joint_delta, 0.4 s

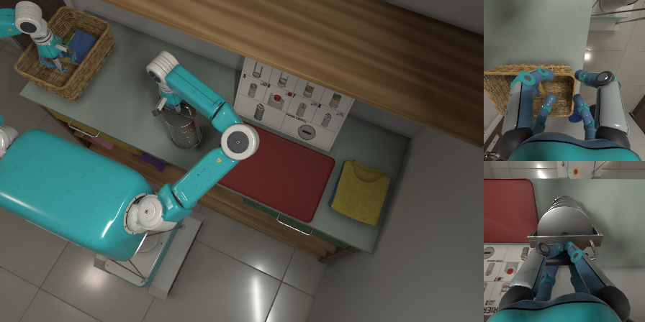R joints 107 57 -68 107 115 -99 32, 394 -154 285, 0 0 -100, 72 70 0, 0, tips 0 -5 123, 4 0 127, 0 5 127, -4 0 124. L joints 114 81 -85 113 -61 95 -79, 387 287 281, -1 1 -100, -71 -71 0, 46, tips 0 30 123, 29 0 123, 0 -29 123, -30 0 123. Torso joints 379. Base. Camera -44 -583 1330, 31 14 -94, 40 -92 0

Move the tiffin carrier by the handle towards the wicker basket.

R527416492449497509537501t501528477i448500421m500448420r539502461 L500501500501500500500501t500501500i500500500m500500500r500500500 B500500500
